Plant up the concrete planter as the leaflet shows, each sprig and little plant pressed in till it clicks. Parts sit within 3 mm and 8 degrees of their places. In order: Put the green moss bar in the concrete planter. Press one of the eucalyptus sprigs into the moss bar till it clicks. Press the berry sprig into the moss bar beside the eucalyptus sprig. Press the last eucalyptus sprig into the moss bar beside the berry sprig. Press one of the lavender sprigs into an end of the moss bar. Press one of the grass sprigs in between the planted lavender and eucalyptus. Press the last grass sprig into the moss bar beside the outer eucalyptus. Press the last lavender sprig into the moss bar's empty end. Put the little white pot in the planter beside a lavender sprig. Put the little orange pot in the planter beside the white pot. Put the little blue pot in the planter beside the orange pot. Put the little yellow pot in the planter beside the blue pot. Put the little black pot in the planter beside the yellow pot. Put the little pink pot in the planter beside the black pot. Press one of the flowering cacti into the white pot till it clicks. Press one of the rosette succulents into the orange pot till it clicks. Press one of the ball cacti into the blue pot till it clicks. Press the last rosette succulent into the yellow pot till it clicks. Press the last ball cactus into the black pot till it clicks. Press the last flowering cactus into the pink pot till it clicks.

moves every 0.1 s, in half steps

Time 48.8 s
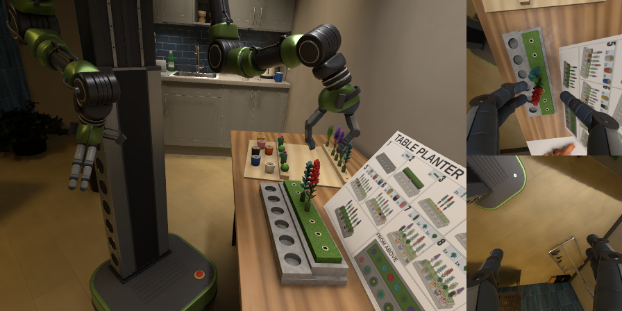C524 R409587394482593469540478411126t500425646i512574647m488574647e363500447 L564557401497600501597503476052t500534645i512466646m488466646e497513471

L582516616500462498500
L584522620502460498500
L584522622500460496500
L584522620500460496500
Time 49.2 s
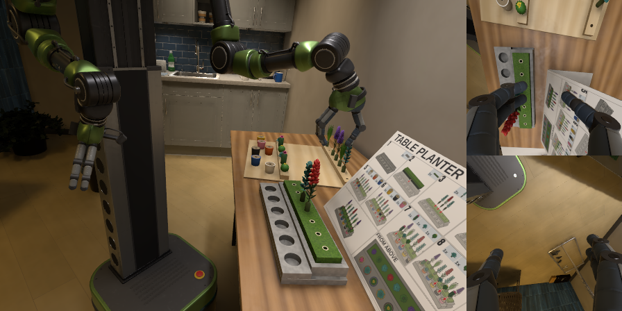C524 R409587395482593469540478411126t500425646i512574647m488574647e363500447 L577560417497600501600503495053t500536646i512466646m488465646e498514477

L582524620500460496500
L582524622502458498500
L584524622502458498500
L584524620500460496500
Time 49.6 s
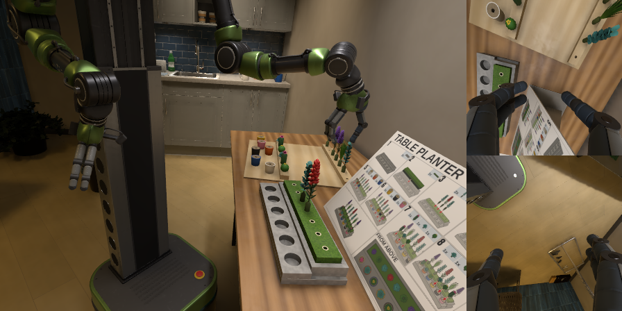C524 R409587395482593469540478411126t500425646i512574647m488574647e363500447 L592565439498600500598502521053t500536646i512465646m488465646e502513480

L584524620500460496500
L582524620500462498500
L582524618502462498500
L578522614502464498500
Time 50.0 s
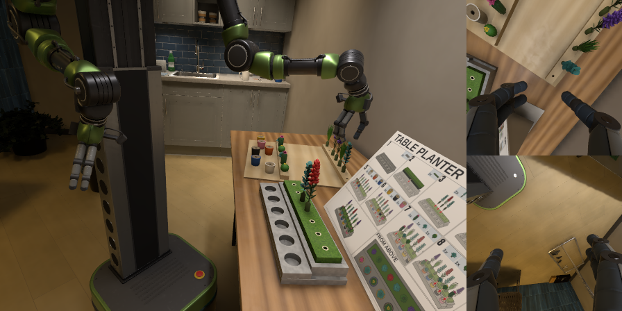C524 R409587395482593469540478411126t500425646i512574647m488574647e363500447 L606569458499600500591501542053t500536646i512465646m488465646e509512483

L566518596502470498500
L550512576500478498500
L530506546500486500500
L514502524
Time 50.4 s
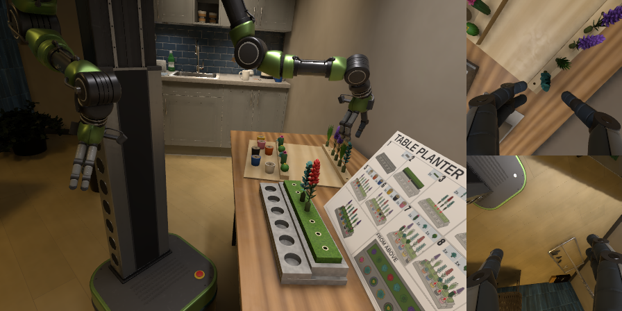C524 R409587395482593469540478411126t500425646i512574647m488574647e363500447 L614572470499600500585501552053t500536646i512465646m488465646e517509485

hold
hold
hold
L496518498t500497500i500503500m500503500
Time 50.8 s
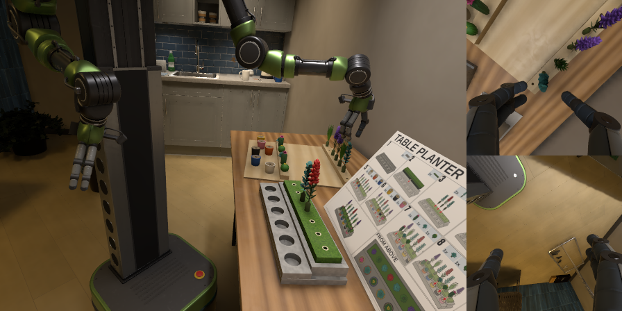C524 R409587395482593469540478411126t500425646i512574647m488574647e363500447 L615572470499600500585501553053t500536646i512466646m488465646e518509485

L496538496500502498500t500495500i500505500m500505500
L496560498t500495500
L498568498t500495500i500505500m500505500
L498566500500500498500t500495500i500505500m500505500
